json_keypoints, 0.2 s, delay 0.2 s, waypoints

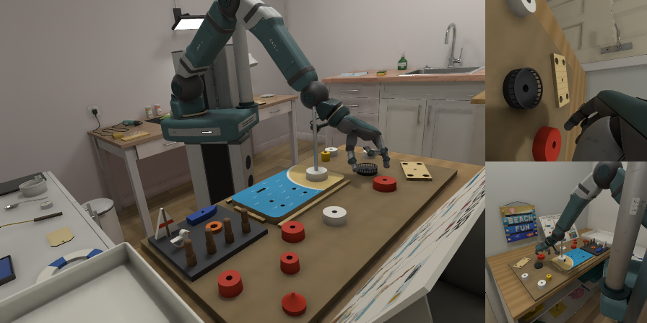R 224 613 930, 52 23 -82, -40 91 -1, 42, tips 15 8 124, 15 86 126, 6 43 74. Base. Camera 1003 603 1239, -86 -39 -34, -37 92 -12
{"arm": {"points": [160.8, 585.5, 1028.8, 236.4, 584.1, 930.5, 211.1, 641.2, 930.1], "thumb": [15.2, 7.5, 124.3], "index": [15.3, 86.5, 125.5], "middle": [6.3, 43.5, 74.0]}, "base": [0.0, 0.0, 0.000]}

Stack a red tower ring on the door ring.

{"arm": {"points": [166.3, 609.2, 1024.1, 241.6, 608.2, 925.5, 216.4, 665.4, 925.5], "thumb": [15.3, 7.2, 124.3], "index": [15.3, 86.5, 125.8], "middle": [6.3, 43.5, 73.3]}, "base": [0.2, 0.0, 0.000]}
